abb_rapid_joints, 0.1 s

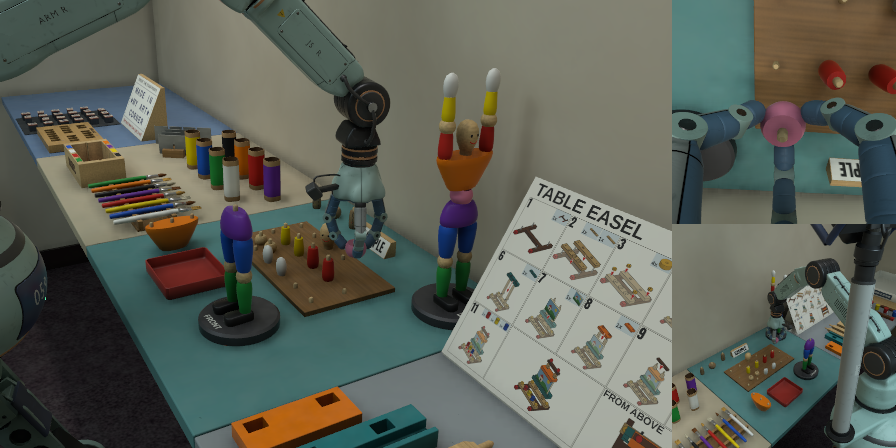R joints -7 50 78 -1 45 -75, 579 70 95, 0 0 -100, 12 99 0, 32, tips 0 -25 146, 21 12 146, -21 12 146. Torso joints 287. Base. Camera 318 -963 593, 20 90 -40, 98 -20 2
MoveAbsJ [-6.6,50.1,77.9,-1.3,45.1,-75.4], vmax, fine, tool0;
g_MoveTo 32.2;
Set_thumb [0.0,-24.9,146.3];
Set_index [20.6,11.6,146.2];
Set_middle [-20.5,12.0,146.3];
Set_torso [287.2];
Set_base [0.0,0.0,0.0];

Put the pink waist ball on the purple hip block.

MoveAbsJ [-5.9,40.6,88.5,-1.2,44.5,-76.2], vmax, fine, tool0;
g_MoveTo 17.2;
Set_thumb [0.0,-21.7,145.4];
Set_index [17.0,9.5,144.7];
Set_middle [-17.3,9.7,144.6];
Set_base [-0.1,-0.2,0.0];
